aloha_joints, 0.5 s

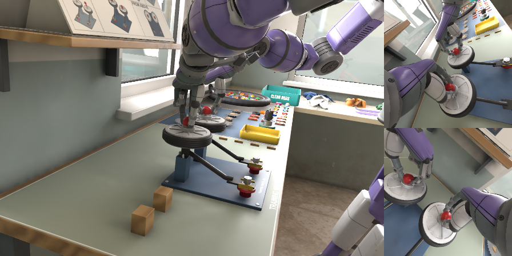R joints 38 31 -52 103 19 -68 40, 457 -77 165, 0 0 -100, 97 25 0, 18, tips 15 29 124, 24 63 126, 7 61 125, -10 43 55. L joints 67 41 -85 92 70 -38 -8, 456 74 165, 0 0 -100, -53 85 -1, 17, tips 17 -30 124, 25 -62 125, 4 -62 125, -10 -43 56. Torso joints 534. Base. Camera 231 756 349, 29 -92 -27, -94 -33 10
[1.161, 0.718, -1.479, 1.607, 1.218, -0.664, -0.135, 0.18, 0.017, -0.030, 0.124, 0.025, -0.062, 0.125, 0.004, -0.062, 0.125, -0.010, -0.043, 0.056, 0.666, 0.533, -0.901, 1.800, 0.332, -1.182, 0.691, 0.19, 0.015, 0.029, 0.124, 0.024, 0.063, 0.126, 0.007, 0.061, 0.125, -0.010, 0.043, 0.055, 0.534, 0.000, 0.000, 0.000]

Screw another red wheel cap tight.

[1.188, 0.684, -1.477, 1.503, 1.515, -0.723, -0.577, 0.03, 0.015, -0.062, 0.110, 0.022, -0.047, 0.119, 0.005, -0.045, 0.117, -0.010, -0.043, 0.056, 0.625, 0.435, -0.867, 1.801, 0.138, -1.366, 0.920, 0.03, 0.021, 0.061, 0.110, 0.020, 0.043, 0.117, 0.005, 0.047, 0.118, -0.010, 0.043, 0.056, 0.535, 0.000, 0.000, 0.000]
